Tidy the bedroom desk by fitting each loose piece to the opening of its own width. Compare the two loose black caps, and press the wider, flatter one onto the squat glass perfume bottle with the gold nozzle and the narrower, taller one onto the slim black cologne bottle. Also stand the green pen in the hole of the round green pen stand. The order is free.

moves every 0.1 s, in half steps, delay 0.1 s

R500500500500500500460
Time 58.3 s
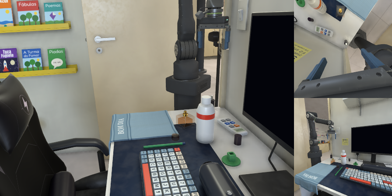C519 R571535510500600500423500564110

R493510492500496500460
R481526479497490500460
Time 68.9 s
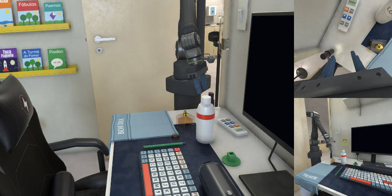C519 R559584502523597489437506423050

R434514416507514505500
R436516415507514505500
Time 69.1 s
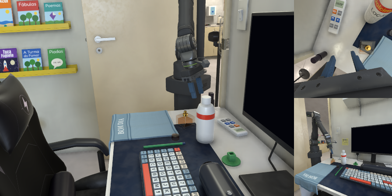C519 R551585493522597491432509427050

R436516415507514508500
R437518417505512509500
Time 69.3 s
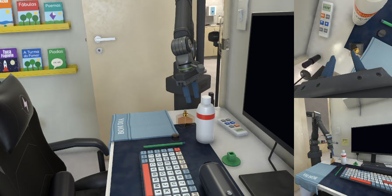C519 R544587484520598493428510431050

R437520417505510509500
R440526414506510510500
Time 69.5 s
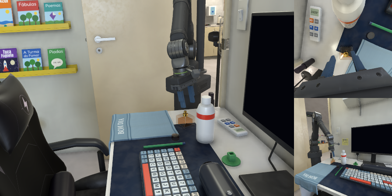C519 R537589475517598495425509434050

R443534414506510513500
R452552425505508517500
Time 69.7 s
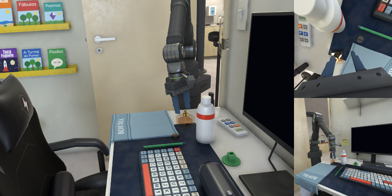C519 R531591466513599497422508437050

R463566437503506519500
R480562459502504514500
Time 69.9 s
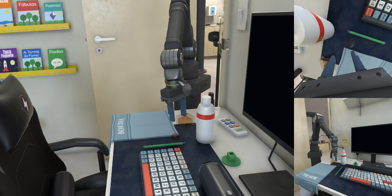C519 R525596457507600499420505440050

R493548483501502507500
R500524497
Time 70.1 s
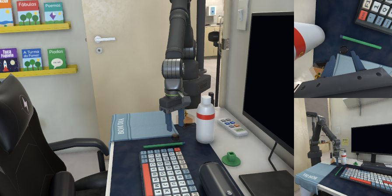C519 R522603452502600500419502441050

hold
R501500502498500501500
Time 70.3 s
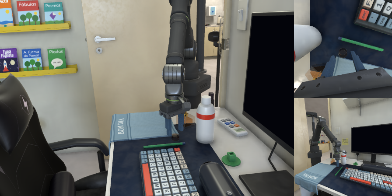C519 R522607452501600501419501442050

hold
R502500499
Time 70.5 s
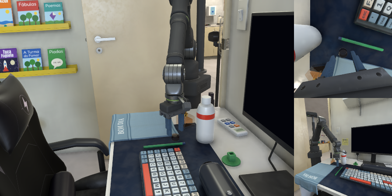C519 R522607452501600500419501442050

hold
hold
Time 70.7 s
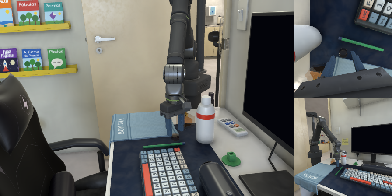C519 R522607452500600500419500442050

hold
R500514500
R500526500
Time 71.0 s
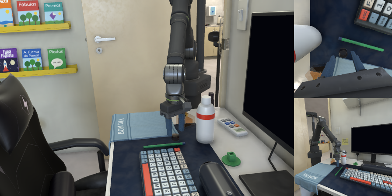C519 R522607452500600500419500442050

R500528500
R500522500
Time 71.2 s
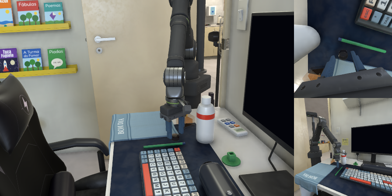C519 R522610452500600500419500442050

hold
hold
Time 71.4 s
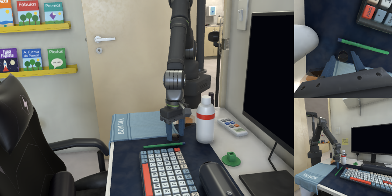C519 R522612452500600500419500442050

R500500500
hold
R500500500500500500460
R500500500500500500460
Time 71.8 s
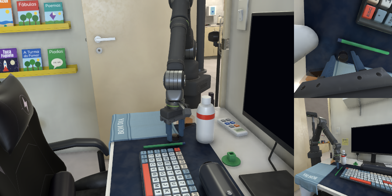C519 R522612452500600500419500442050

R500500500500500500460
hold
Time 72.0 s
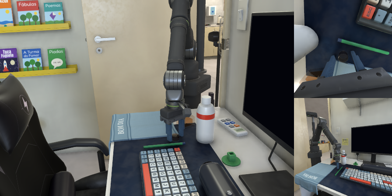C519 R522612452500600500419500442048

R500500500500500500463
hold
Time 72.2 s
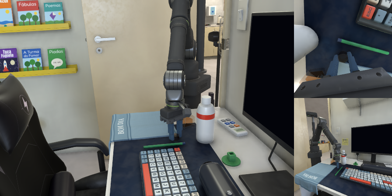C519 R522612452500600500419500442029

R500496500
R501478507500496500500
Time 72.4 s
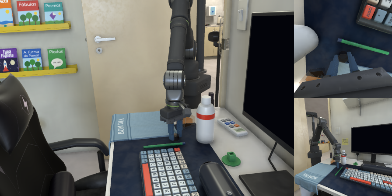C519 R522612452500600500419500442029

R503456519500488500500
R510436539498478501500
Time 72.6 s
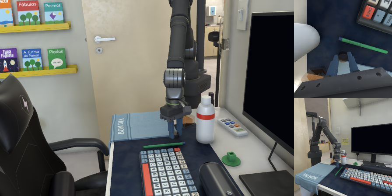C519 R523609453500600500420500440029

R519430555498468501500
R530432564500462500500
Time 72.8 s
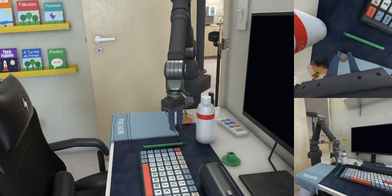C519 R524602458500600499426499432030

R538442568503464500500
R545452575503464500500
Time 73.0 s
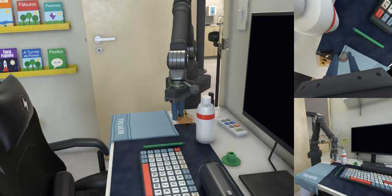C519 R528595465500600499437499422030

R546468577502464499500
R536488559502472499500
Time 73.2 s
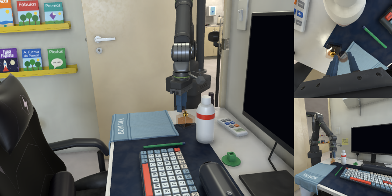C519 R532590473500600499448499415030

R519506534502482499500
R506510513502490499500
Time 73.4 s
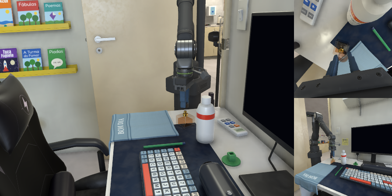C519 R536589478500600500456500410030

R501504504
hold
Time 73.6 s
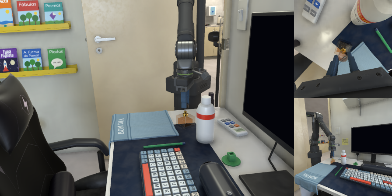C519 R536590480501600500459500409029

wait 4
R500510500
R502518499
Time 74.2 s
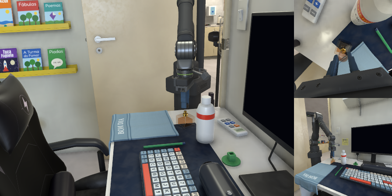C519 R536590480501600500459500409029

R502524499
R500524500
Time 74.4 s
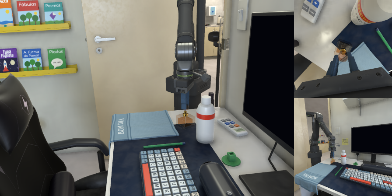C519 R536592480501600500459500409029

R500522500
R500518500
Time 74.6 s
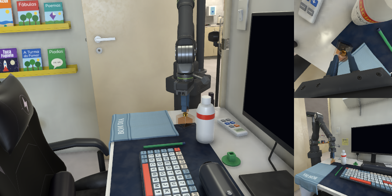C519 R536595479501600500459500409029

R500516500
R500516500
